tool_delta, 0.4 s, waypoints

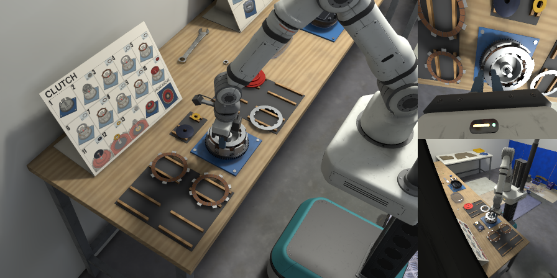R 65 1037 839, 0 100 0, 31 0 95, 16. Base. Camera 1118, 1 77 63, 100 -2 0

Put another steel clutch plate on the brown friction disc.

R500500506500500501514 B500500500
